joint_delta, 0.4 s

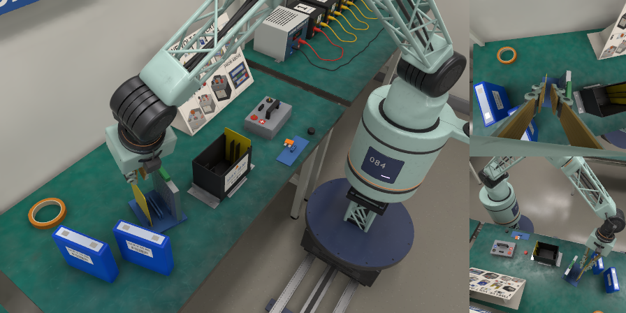R joints 22 44 82 -30 57 104, 802 -467 211, -15 -39 -91, -94 33 1, 17. Torso joints 56. Base. Camera 1181 75 932, -58 -38 -72, -58 81 3

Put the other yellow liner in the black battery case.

R499501508488482511500 B500500500
